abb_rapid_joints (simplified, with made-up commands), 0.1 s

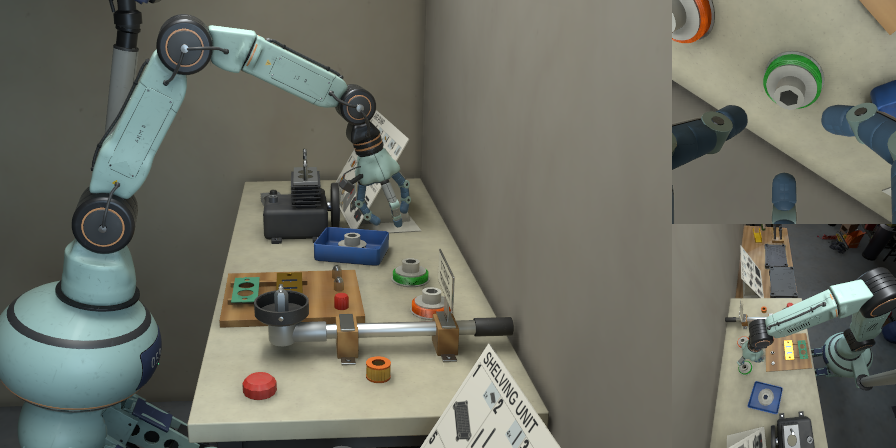R joints -11 11 95 -3 44 -92, 534 103 156, 31 6 -95, -25 97 -2, 56, tips 0 -36 147, 31 18 147, -31 18 146. Torso joints 143. Base. Camera 452 -1462 673, -2 95 -32, 100 2 -1
MoveAbsJ [-11.3,10.9,95.3,-3.0,44.0,-92.2], v10, fine, tool0;
g_MoveTo 55.8;
Set_thumb [0.0,-35.7,146.9];
Set_index [31.3,18.4,146.8];
Set_middle [-30.9,18.0,146.3];
Set_torso [142.7];
Set_base [0.0,0.0,0.0];

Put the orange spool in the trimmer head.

MoveAbsJ [-5.5,16.7,85.7,-0.4,53.2,-97.7], v400, fine, tool0;
g_MoveTo 56.5;
Set_index [31.4,18.6,146.7];
Set_middle [-31.4,18.6,146.2];
